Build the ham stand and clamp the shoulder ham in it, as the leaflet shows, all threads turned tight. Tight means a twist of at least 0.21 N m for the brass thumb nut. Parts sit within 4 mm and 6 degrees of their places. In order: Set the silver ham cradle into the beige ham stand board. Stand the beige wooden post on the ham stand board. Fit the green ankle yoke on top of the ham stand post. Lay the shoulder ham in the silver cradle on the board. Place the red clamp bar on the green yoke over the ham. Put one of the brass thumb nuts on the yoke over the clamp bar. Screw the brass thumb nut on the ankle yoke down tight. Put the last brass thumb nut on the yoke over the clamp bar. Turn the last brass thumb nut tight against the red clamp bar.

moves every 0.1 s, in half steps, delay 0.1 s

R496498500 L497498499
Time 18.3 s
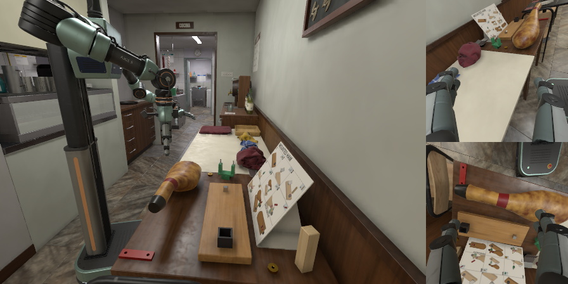C517 R459558426500600500479500598126t500425646i512574647m488574647e395465394 L448577637550542424413531461126t500575645i512426647m488426647e362520636

hold
R498496501502504499500
R503496501501508497500
R505496501501512495500
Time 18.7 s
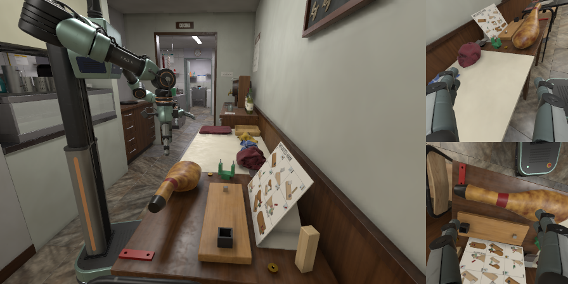C517 R459558427501600500482500598126t500425646i512574647m488574647e394466394 L447577637550542424413531461126t500575645i512426647m488426647e362520636

R507496505503516494500
R511496507505522493500e494518501 L498498501
R516496512507528492500e486534499
R518494511508532491500e494526501
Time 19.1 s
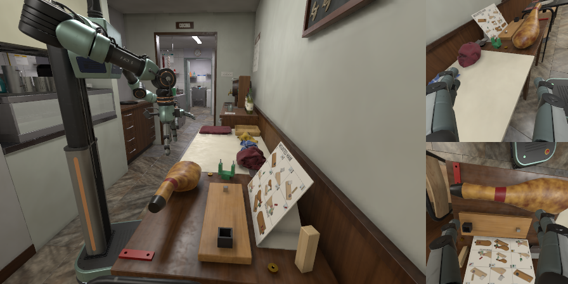C517 R463557429506600503498497600126t500425646i512574647m488574647e393467394 L448577637550542424413531461126t500575645i512426647m488426647e362520636

R521494513510536490500e492522502
R524492514512538489500e495526503
R531492517514544488500e492528502
R532490519514546488500e491530505
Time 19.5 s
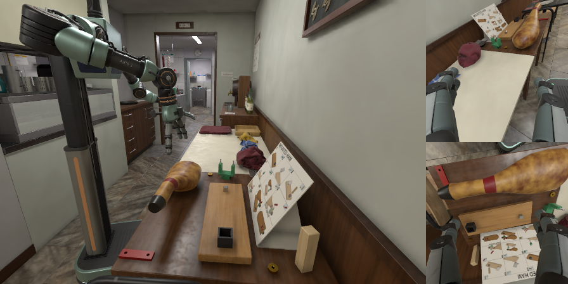C517 R469556432516598508527488596126t500425646i512574647m488574647e392472394 L448577637550542424413531461126t500575645i512426647m488426647e362519636

R533488521518550487500e496532505
R535486521521552488500
R538484522524554489500
R537482525526554490500
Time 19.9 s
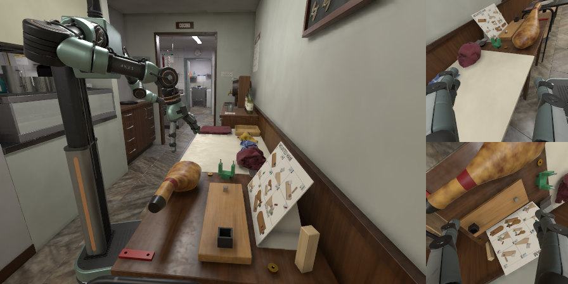C517 R478554437529595514559471575126t500425646i512574647m488574647e390480396 L447577637550542424413531461126t500575645i512426647m488426647e362520636

R540480526531554489500
R541478527533556490500
R541476527534556492500
R538474527534554492500
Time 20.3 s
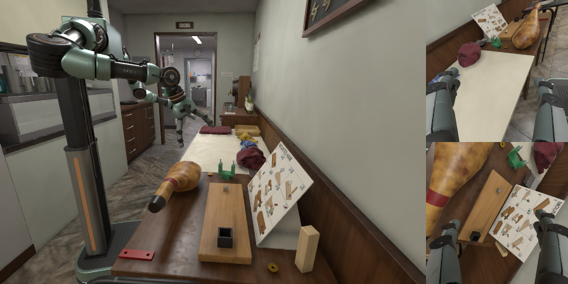C517 R487549443542588522580452536126t500425646i512574647m488574647e390487398 L448577637550542424413531461126t500575645i512426647m488426647e362520636

R540472526537554493500
R539470528541552495500
R536468528541548495500
R536468528542546497500
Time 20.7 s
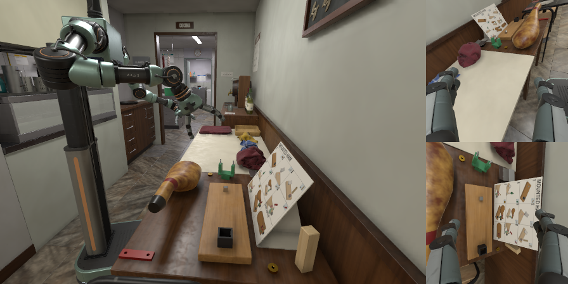C517 R497543449555579527583446487126t500425646i512574647m488574647e391494402 L448577637550542424413531461126t500575645i512426647m488426647e362520636

R535466526544544496500
R533466525542540497500
R529468523540538498500
R527468524541534499500
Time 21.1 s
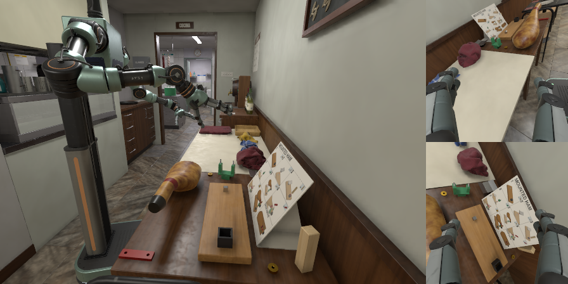C517 R505536455566568531572455446126t500425646i512574647m488574647e393501406 L448577637550542424413531461126t500575645i512426647m488426647e362520636

R525468523539530500500
R523470519537528500500
R519472517532524500500
R516474516530520499500
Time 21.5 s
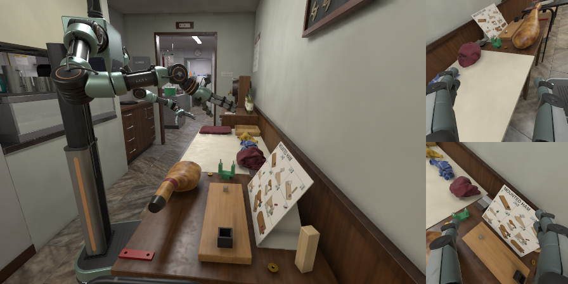C517 R511529459573559534558474423126t500425646i512574647m488574647e395505410 L448577637550542424413531461126t500575645i512426647m488426647e362520636

R515476514528518500500
R511478512523516500500
R508484509519512501500
R506486506513508499500
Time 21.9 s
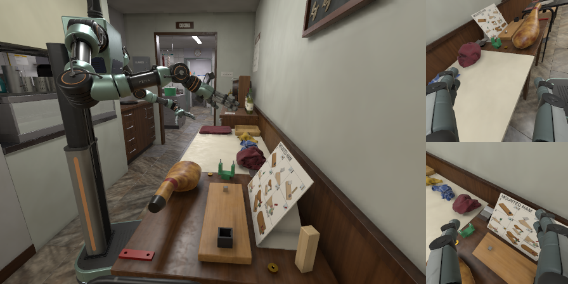C517 R514525462577553536548489413126t500425646i512574647m488574647e396508413 L448577637550542424413531461126t500575645i512426647m488426647e362520636

R504490502509506499500
R501492502506502499500
R498496501
R497498499500500500500
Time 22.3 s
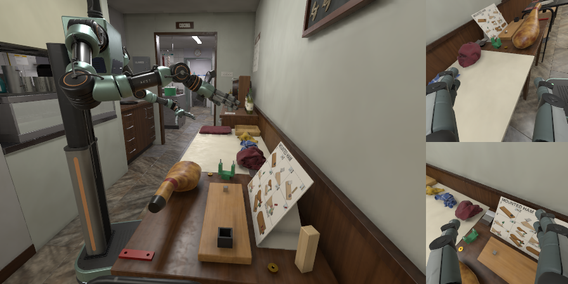C517 R515524463578551537546493411126t500425646i512574647m488574647e396508413 L448577637550542424413531461126t500575645i512426647m488426647e362520636

hold
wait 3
R495498499
R493496500
hold
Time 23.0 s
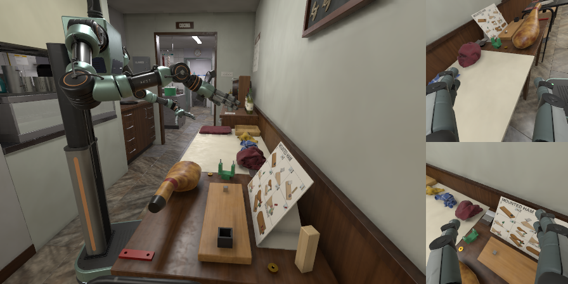C517 R515524463578551536546493411126t500425646i512574647m488574647e396508413 L448577637550542424413531461126t500575645i512426647m488426647e362520636

hold
L499502494502500496500
L501518469518496478500
L501534442533492461500
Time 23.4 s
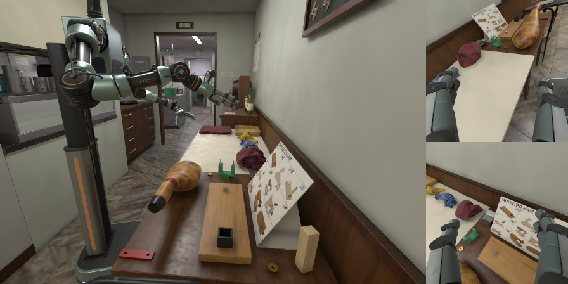C517 R515524463578551536546493411126t500425646i512574647m488574647e396508413 L448578636551543426415535461126t500575645i512426647m488426647e358522634

L504520431534484455500
L511490431527476455500
L515464445517470458500
L519450461507466464500
